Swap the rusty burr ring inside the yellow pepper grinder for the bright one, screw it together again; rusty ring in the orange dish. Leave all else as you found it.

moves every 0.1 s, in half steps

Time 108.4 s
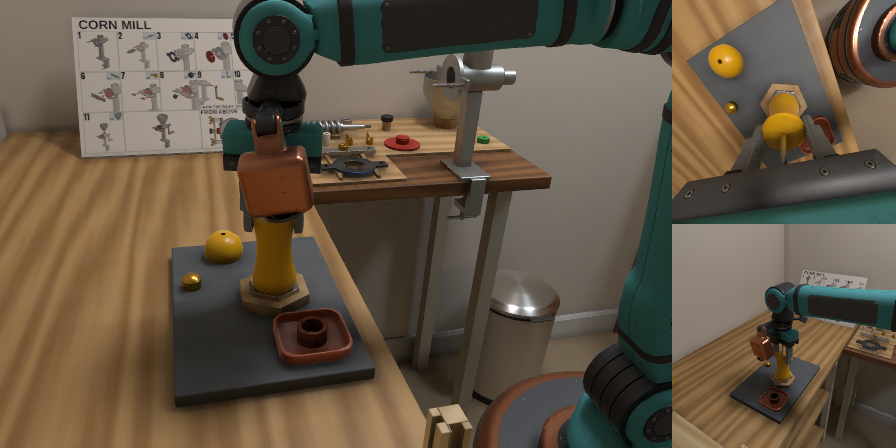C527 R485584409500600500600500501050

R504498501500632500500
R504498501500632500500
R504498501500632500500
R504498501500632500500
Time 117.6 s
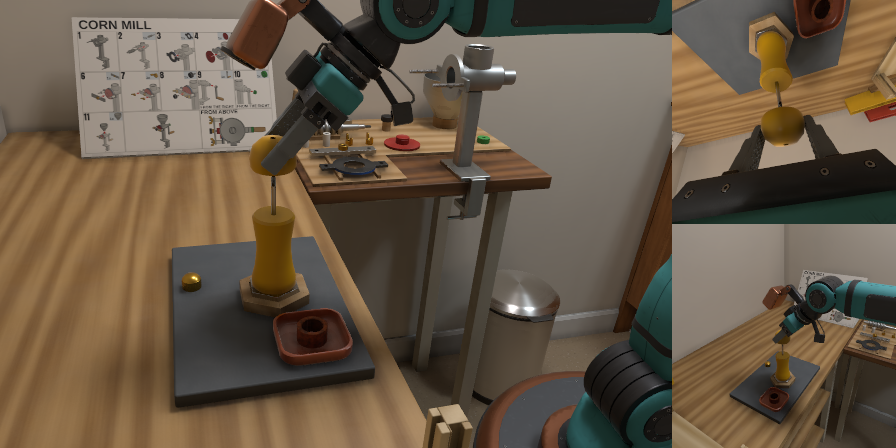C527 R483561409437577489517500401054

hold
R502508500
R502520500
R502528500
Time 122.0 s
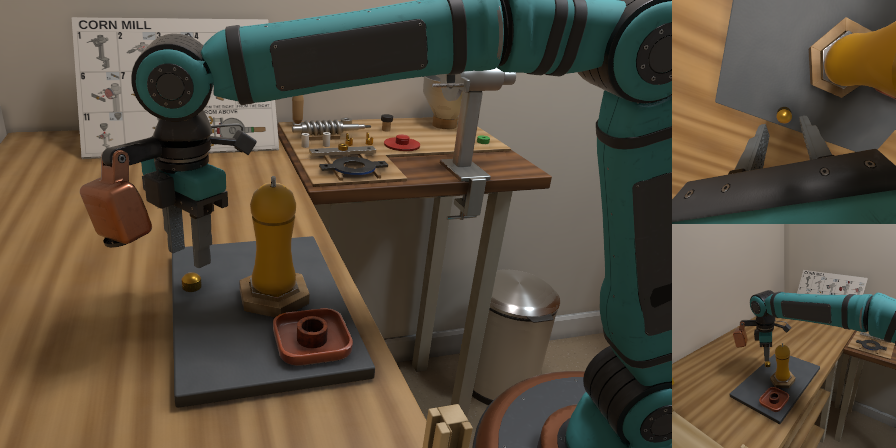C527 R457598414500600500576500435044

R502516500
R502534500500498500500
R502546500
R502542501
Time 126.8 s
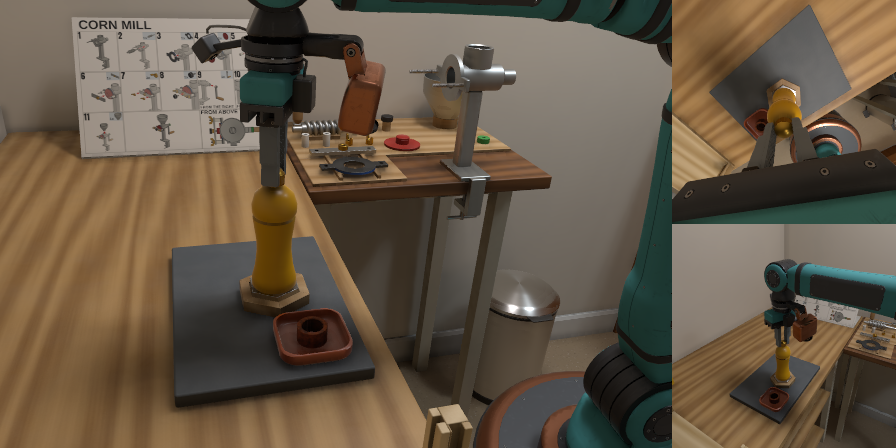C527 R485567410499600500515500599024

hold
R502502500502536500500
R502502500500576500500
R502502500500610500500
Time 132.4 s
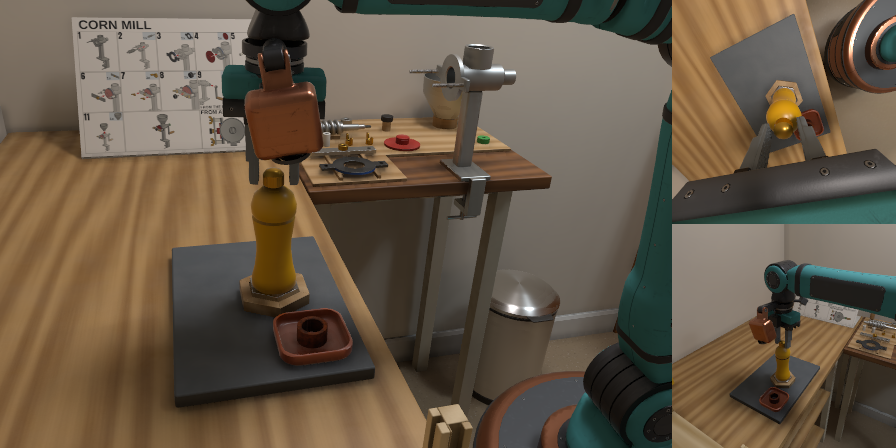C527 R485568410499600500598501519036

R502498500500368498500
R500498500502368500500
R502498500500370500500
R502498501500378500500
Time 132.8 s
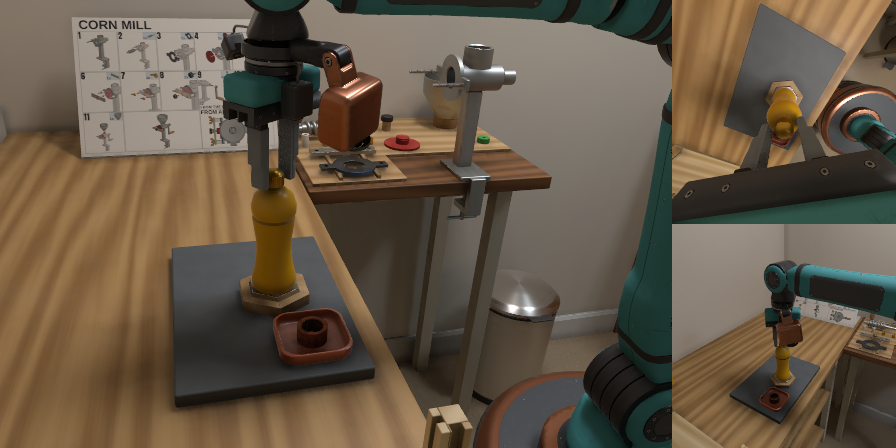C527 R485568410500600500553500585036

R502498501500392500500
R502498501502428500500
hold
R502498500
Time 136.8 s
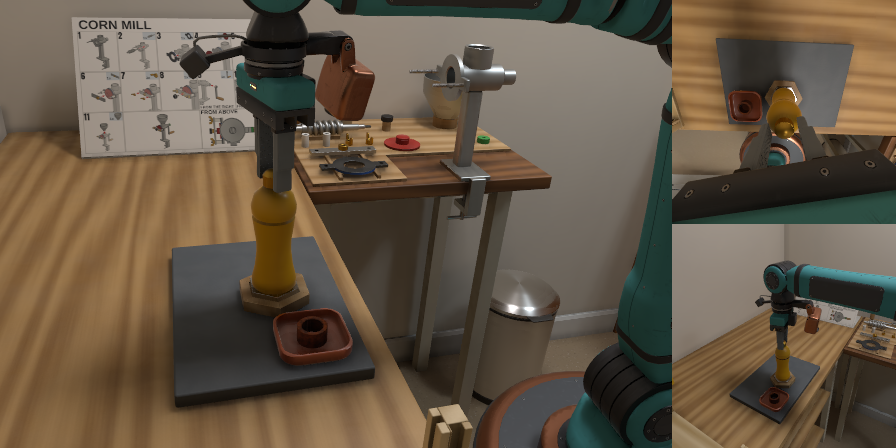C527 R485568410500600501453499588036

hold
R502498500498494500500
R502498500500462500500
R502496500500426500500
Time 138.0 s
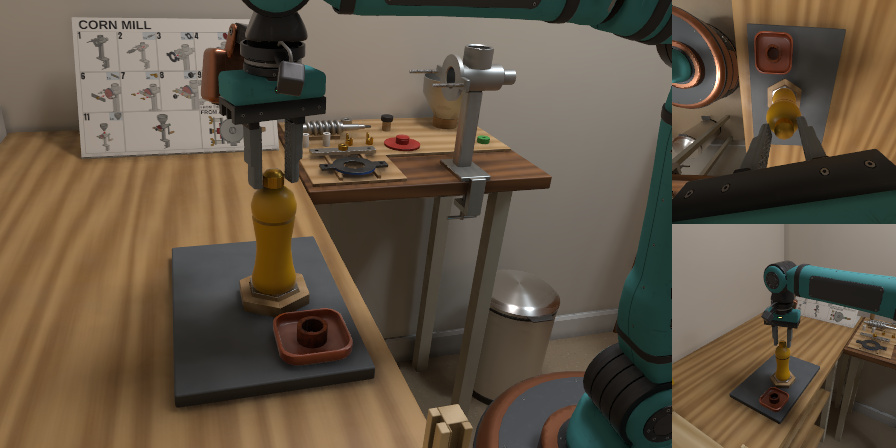C527 R485568410500600500419500441036

R502496501500368500500
R502498501500368500500
R502498500500368500500
R502498500500368500500
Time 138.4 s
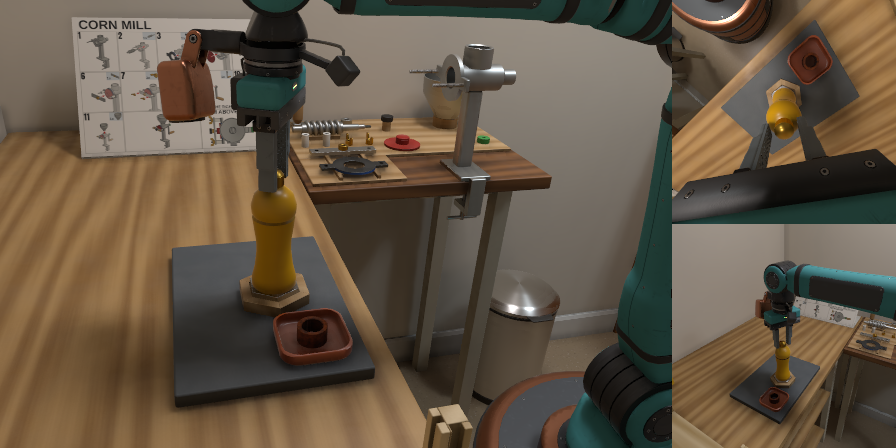C527 R485568410500600500490500401036

R502498500500370500500
R502498501500370500500
R502498501500368500500
R502496501500368500500
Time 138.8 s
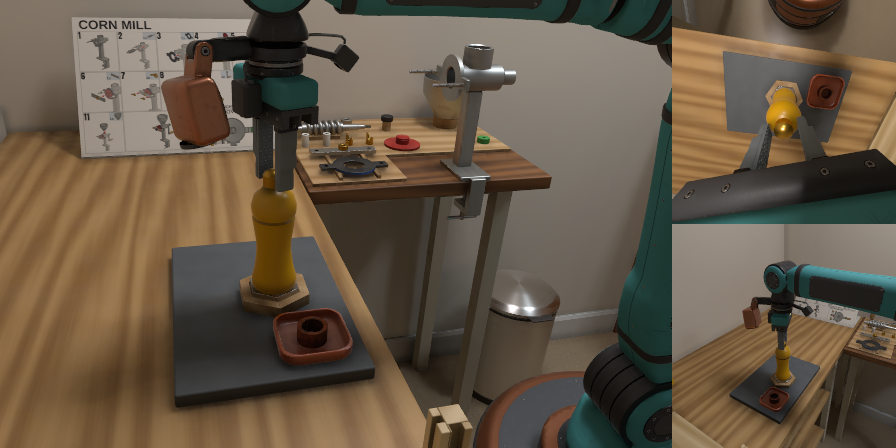C527 R485568410500600501566501425036

R502498500500368500500
R502498500500368500500
R502498501500368500500
R502498501500368498500
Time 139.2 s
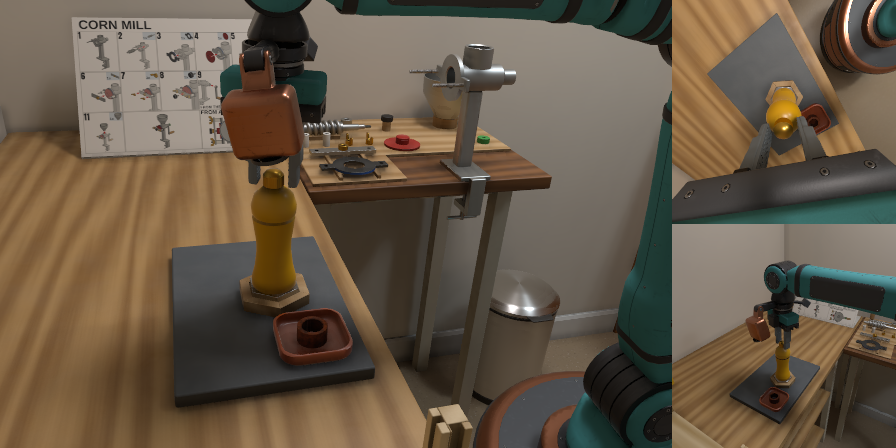C527 R485568410499600500600501499036

R502498501500370498500
R500498500500370500500
R502496500500368500500
R502496500502370500500
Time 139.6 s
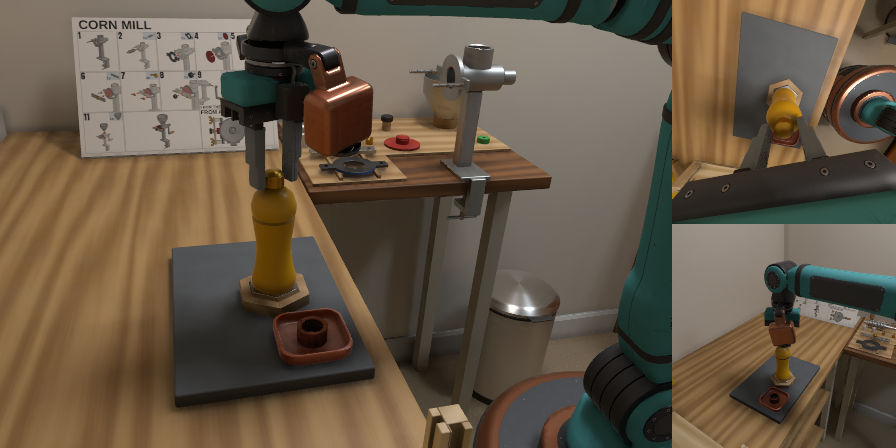C527 R485568410499600500569500573036

R502498500502376500500
R502498501502392500500
R502498501500428500500
hold
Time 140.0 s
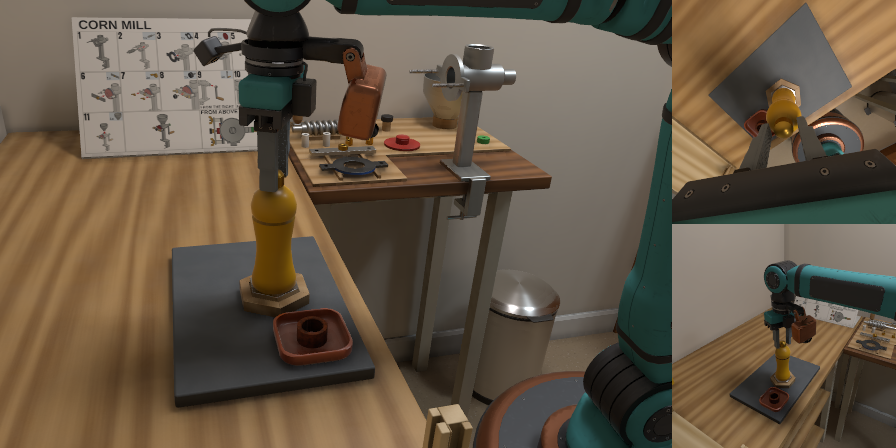C527 R485568410499600500516500599036

hold
R502498500500500500478
hold
hold
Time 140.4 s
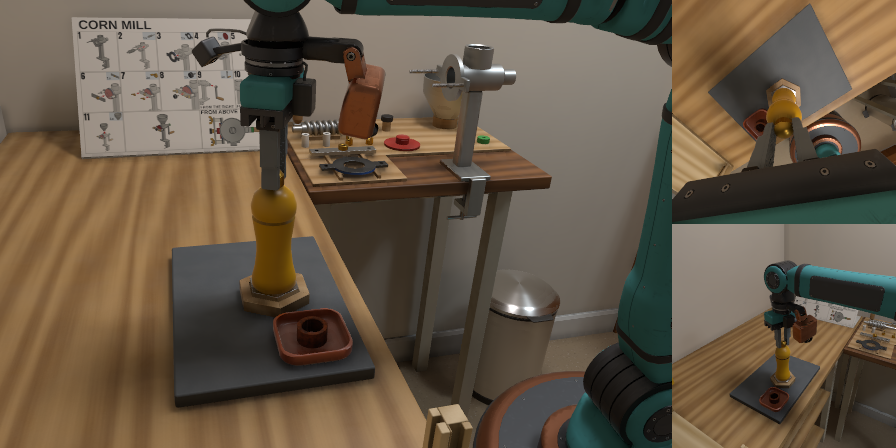C527 R485568410500600500514500599024

hold
hold
hold
R502498501500538500500
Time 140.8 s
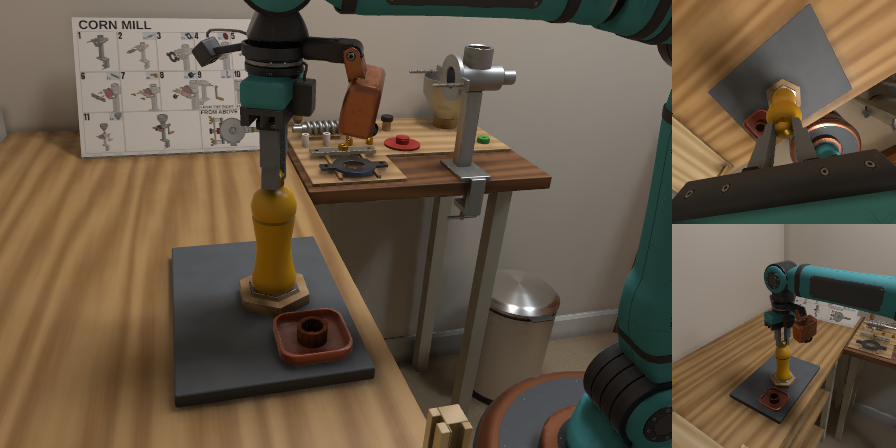C527 R485568410500600500515500599024

R502498501500576500500
R502498501500610500500
R502498500500622500500
R502498501500628500500
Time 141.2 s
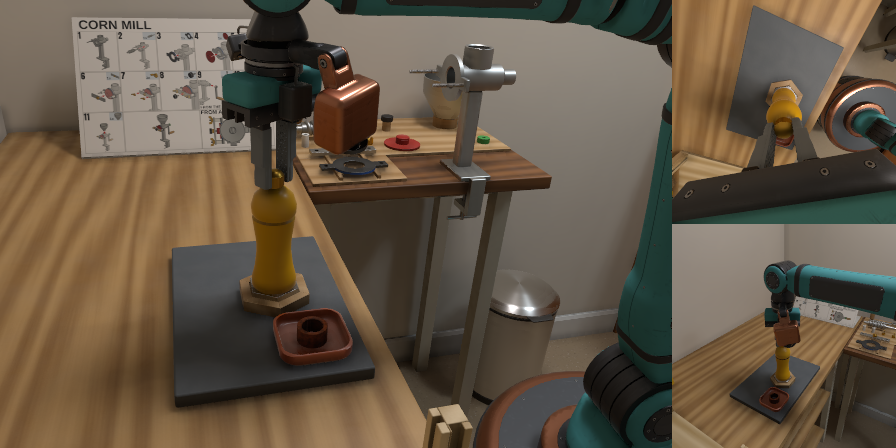C527 R485568409500600500574500568024

R502498501500630500500
R502498501500632500500
R502498501500632500500
R502498501500632500500
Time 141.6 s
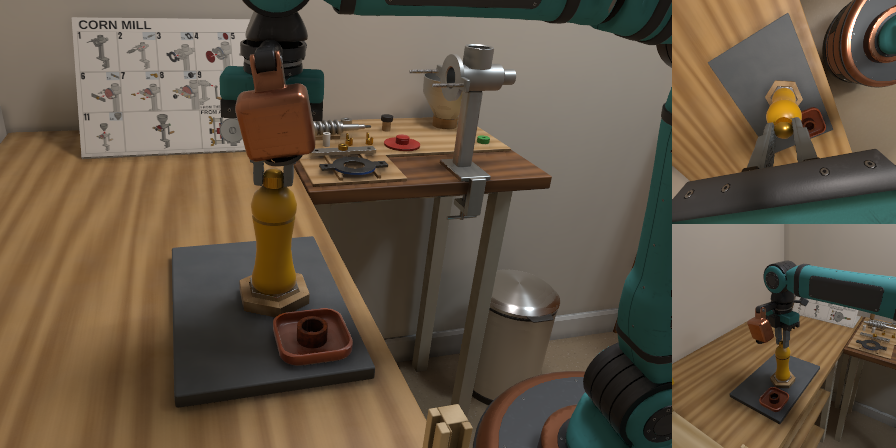C527 R485568410500600500600500491024

R502498501500632500500
R502498501500632500500
R502498501500632502500
R502498501500632502500
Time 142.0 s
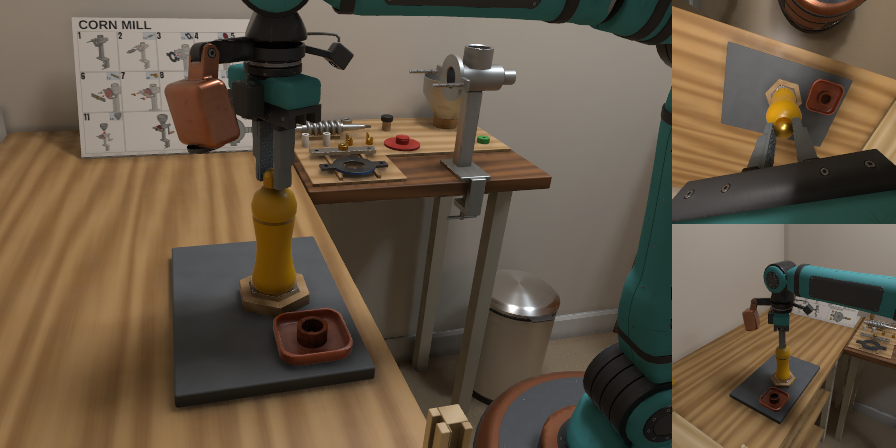C527 R485568410500600500561500421024

R502498501500632502500
R502498501500632500500
R502498500500632500500
R502498500500632500500
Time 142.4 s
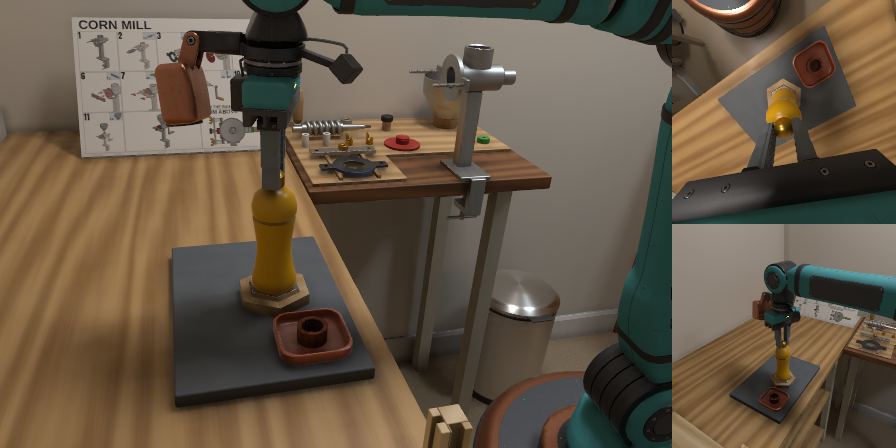C527 R485568410500600500482500402024

R502498500500632500500
R502498500500632502500
R502498500500632502500
R504498499500632500500
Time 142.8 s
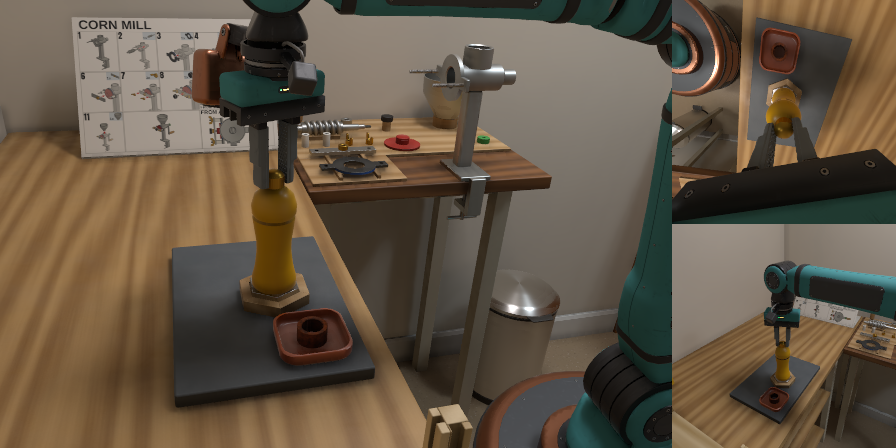C527 R485568410499600500415500447024

R502498501500632500500
R502498500500630500500
R502498500500630500500
R502498500500632500500
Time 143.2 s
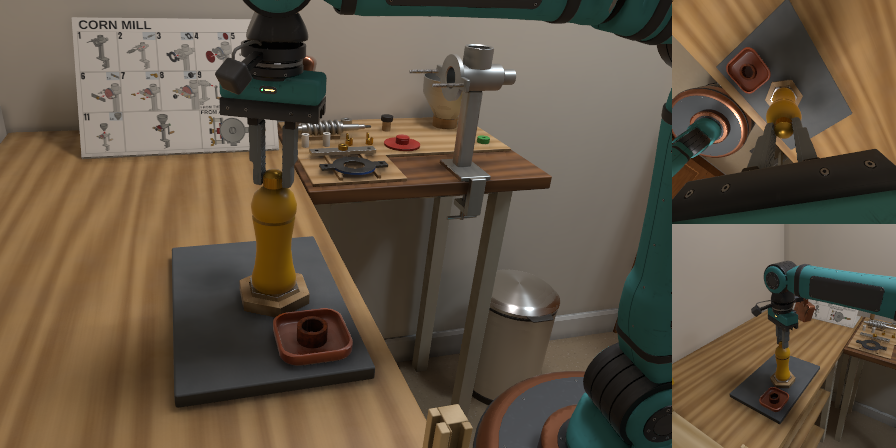C527 R485569410500600500404500526024

R502498500500632500500
R502498500500624500500
R502498500500608500512
R502498501498570500500
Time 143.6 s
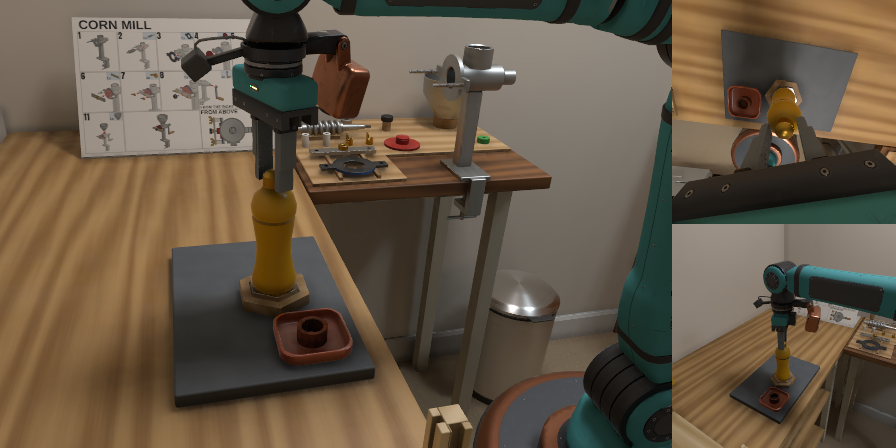C527 R485569409500600501447499585036

R502498501498534500500
hold
R502498500500494500500
R502498500500462500500
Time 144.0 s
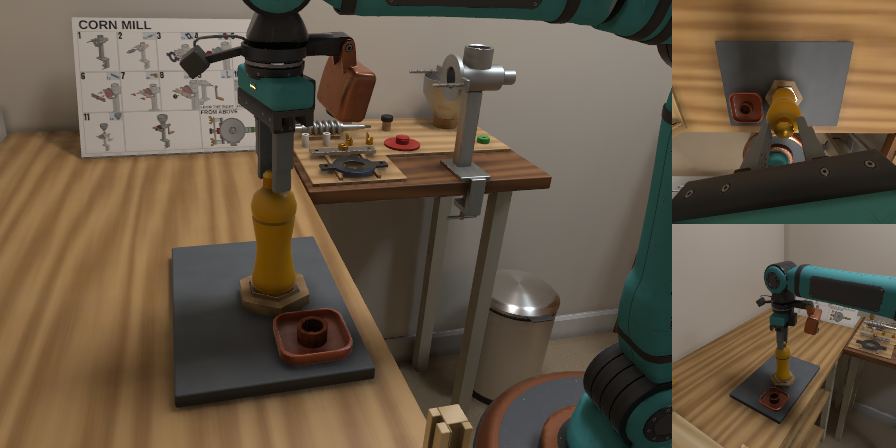C527 R485569410500600500453500588036

R502498500500426500500
R502496501500394500500
R502496501500376500500
R502498501500370502500
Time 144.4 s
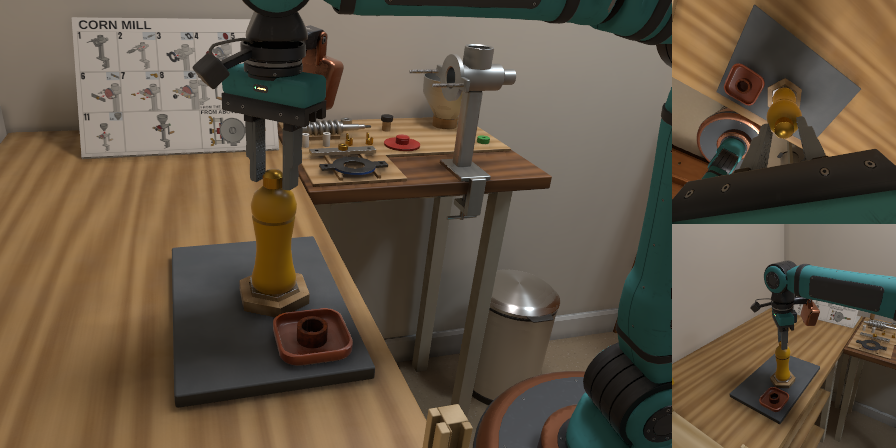C527 R485568410500600500413500549036

R502498500500368502500
R502498500500368502500
R502498500502368500500
R502498501502368500500
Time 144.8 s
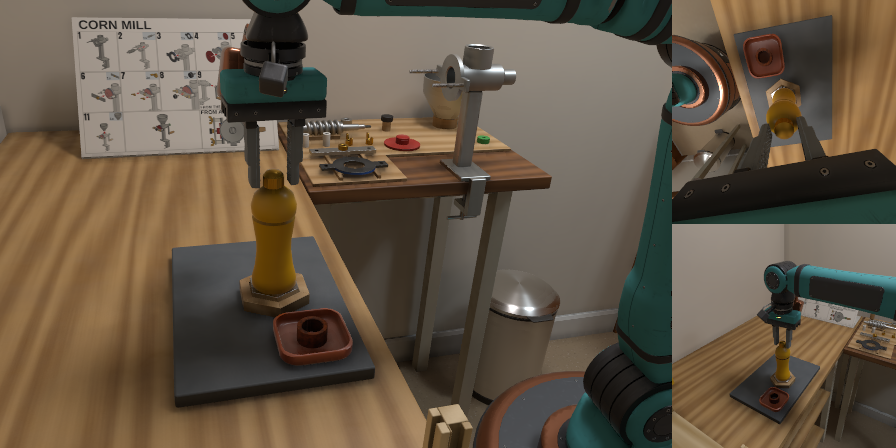C527 R485569410500600500409500459036

R502498501500368500500
R502496501500368500500
R502498500500370500500
R502498500500370500500
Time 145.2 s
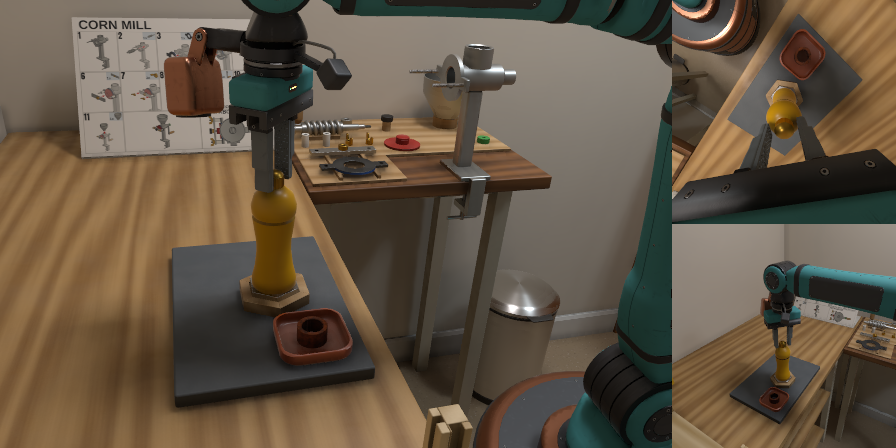C527 R485569410500600501459501409036

R502498500500368500500
R502496501500368500500
R502496501500368500500
R502498501498368500500
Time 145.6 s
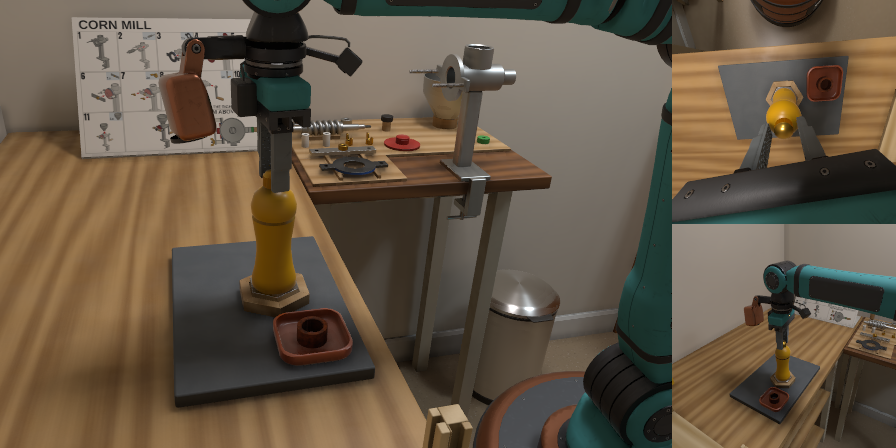C527 R485568410500600501549501413036

R502498501498368500500
R502498501500368500500
R502498500500368500500
R502498500502368500500
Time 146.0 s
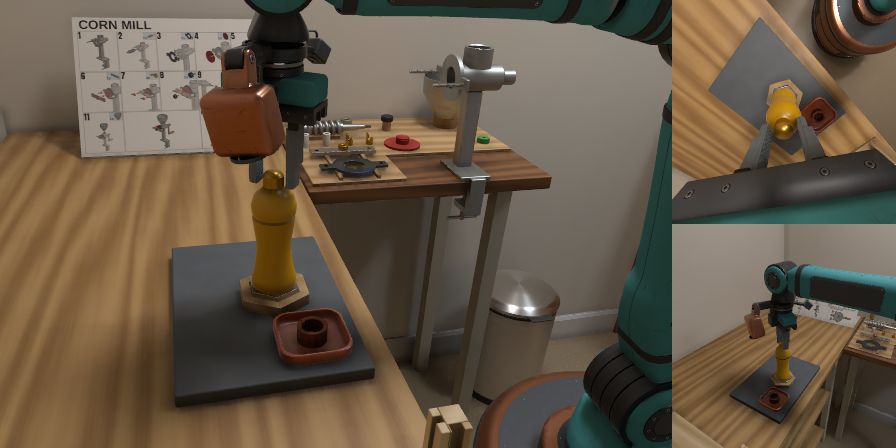C527 R485569410499600500598501478036

R502498500500370498500
R502498501500370498500
R502498501500368500500
R502498501500368500500
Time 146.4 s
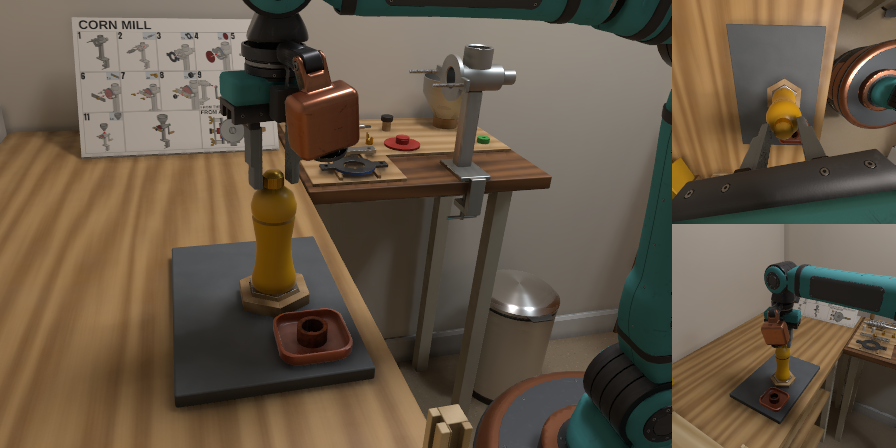C527 R485569410499600500582501557036

R502496500502370500500
R500498500502378500500
R500498500500392500500
R502498500500428500500
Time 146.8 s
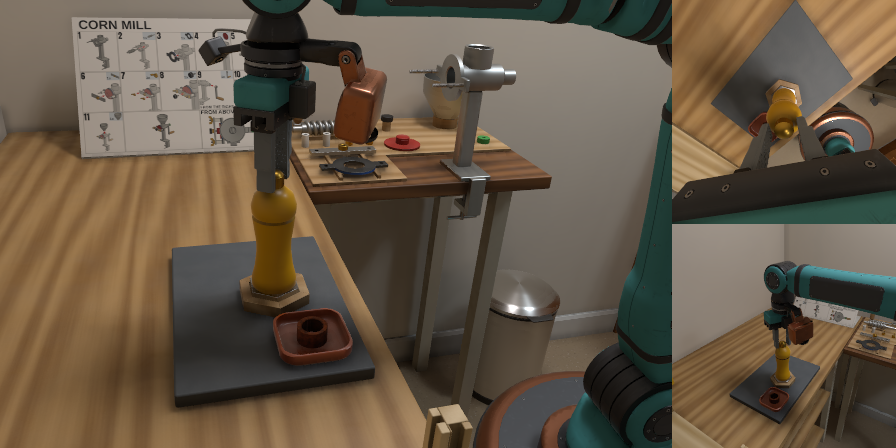C527 R485569410500600500522500597036

hold
hold
R502498501500500500478
hold
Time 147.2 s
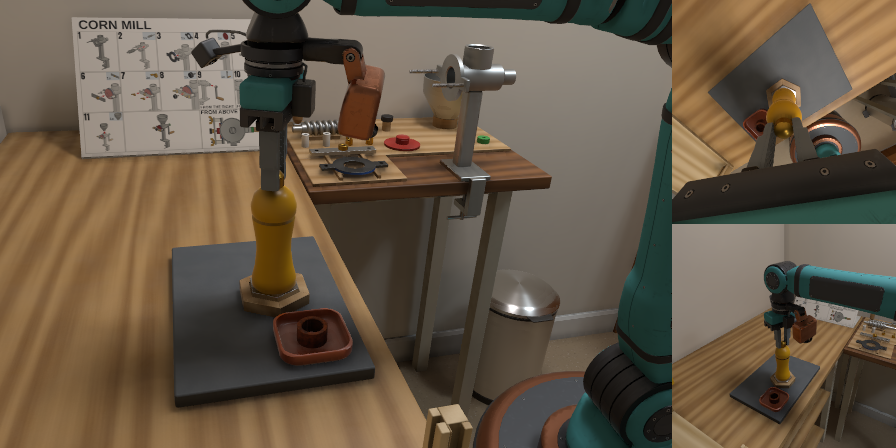C527 R485569410500600500514500599024

hold
hold
hold
hold
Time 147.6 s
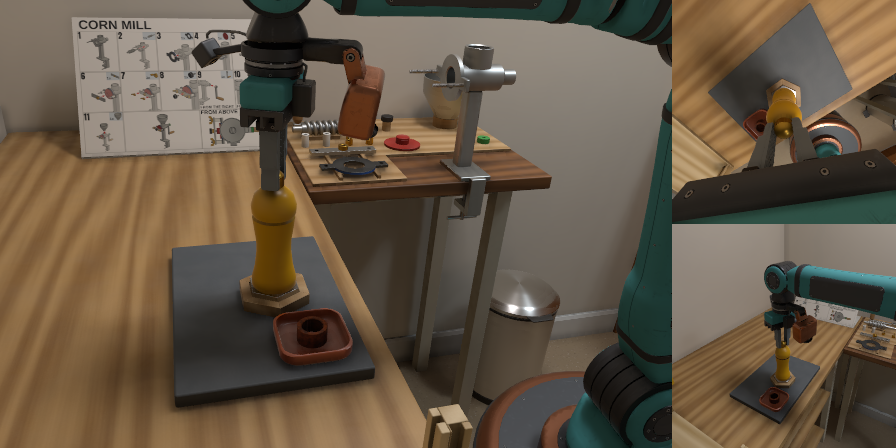C527 R485569410500600500515500599024

R502498500500538500500
R502498500500576500500
R502498501500610500500
R502498501500622500500
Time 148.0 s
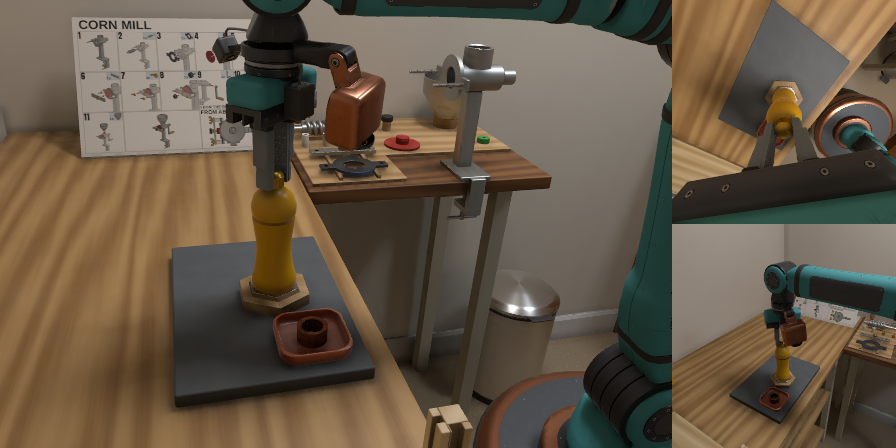C527 R485569410500600500559500581024

R502498501500628500500
R502498501500630500500
R502498501500632500500
R502498501500632500500
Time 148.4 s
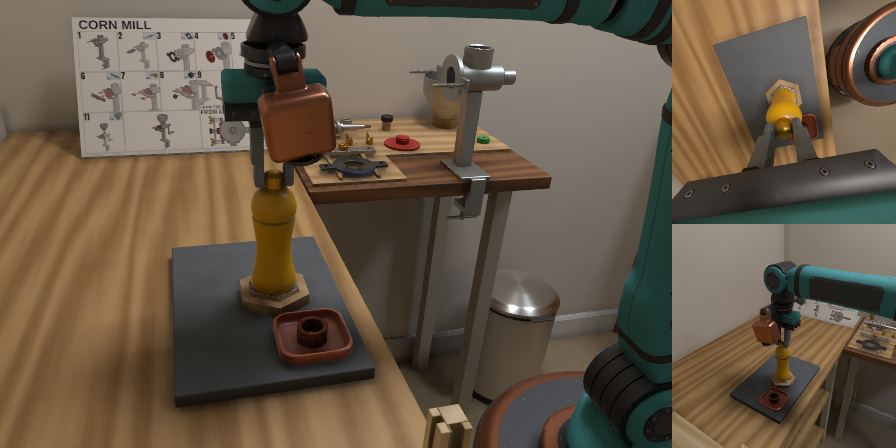C527 R485569410500600500599500512024

R502498501500632500500
R502498501500632500500
R502498501500632500500
R502498501500632500500
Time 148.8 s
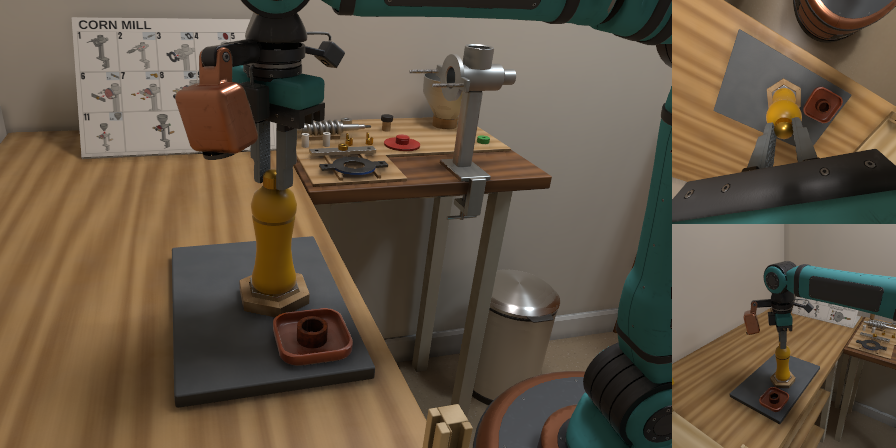C527 R485569410500600500582500443024

R504498499500632502500
R504498499500632502500
R502498500500632502500
R502498501500632500500
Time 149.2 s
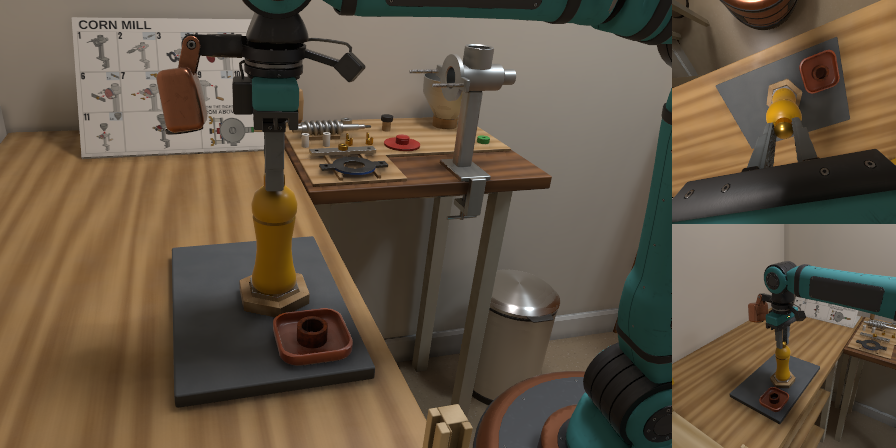C527 R485569410500600500503500400024

R502498501500632500500
R502498501500632500500
R502498500500632500500
R502498500500632500500
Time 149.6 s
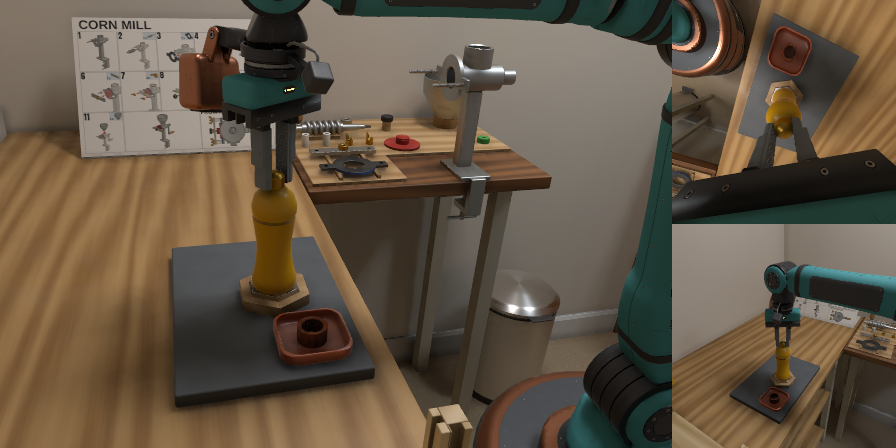C527 R485569410500600500428500431024

R502498500500630500500
R502498500500630500500
R502498500500632500500
R502498500500632500500
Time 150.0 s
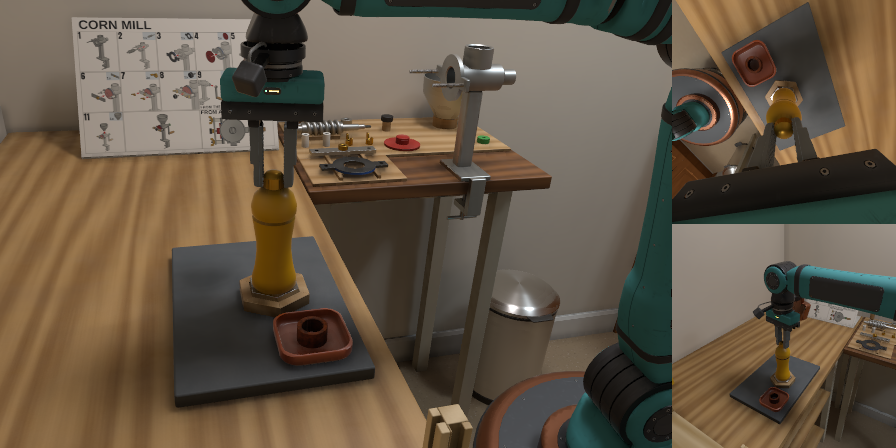C527 R485569410500600500400500496024

R502498500500632500500
R502498501500630500500
R502498501500624500500
R502498501500608500512
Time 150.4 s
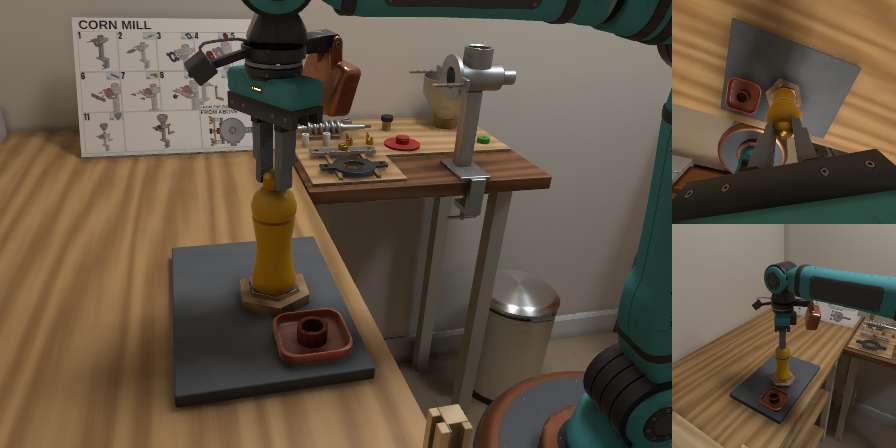C527 R485569410500600500435500576024

R502498500500572500500
hold
hold
R502496501500494500500
